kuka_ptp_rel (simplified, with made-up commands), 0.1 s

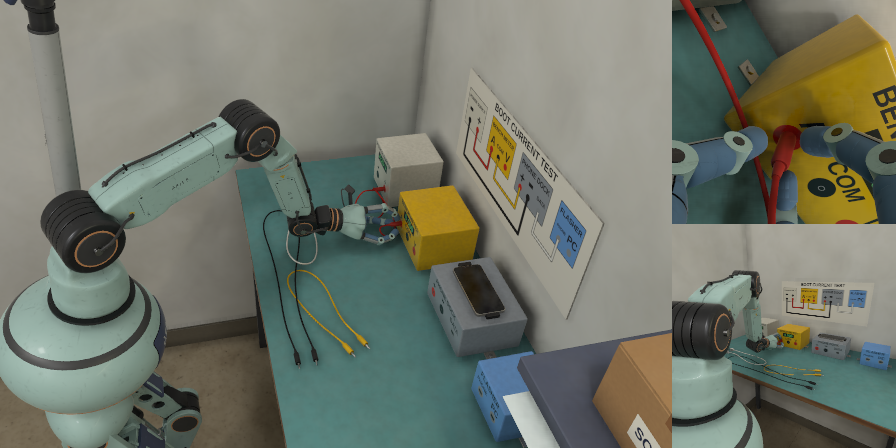R joints -26 65 90 31 -61 48, 675 235 42, 97 -1 -24, 12 -87 48, 26, tips 0 -21 147, 18 10 146, -18 11 146. Torso joints 291. Base. Camera 220 -968 1119, 19 74 -65, 97 -23 2

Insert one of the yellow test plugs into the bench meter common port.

PTP_REL {A1 -0.22, A2 -2.31, A3 3.35, A4 -0.60, A5 0.27, A6 1.62}
GRIP(25.5)
